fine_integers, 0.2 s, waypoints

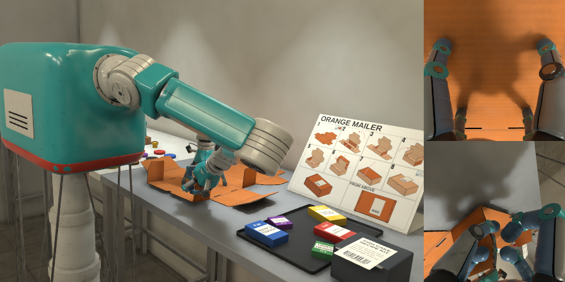R 301 -177 46, 0 67 -74, 0 74 67, 5, tips 0 1 122, 19 0 91, 0 19 91, -19 0 91. L 453 -73 12, 0 0 -100, 71 70 0, 126, tips 0 73 123, 74 0 123, 0 -74 123, -73 0 123. Base. Camera -454 -991 448, 70 68 -21, 71 -71 4
30113,-17679,4579,29,-29303,-11266,517,0,74,12229,1923,0,9093,0,1931,9113,-1896,0,9097,45305,-7336,1211,12063,28997,8,12610,0,7346,12282,7355,0,12263,0,-7354,12311,-7295,0,12268,0,0,0

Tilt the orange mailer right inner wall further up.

32799,-17714,6931,16,-29334,-11292,646,0,-29,12283,1934,0,9086,0,1973,9135,-1872,0,9129,45295,-7321,245,12062,29021,199,11900,0,7100,12375,7054,0,12463,0,-7155,12402,-7238,0,12288,5,0,0
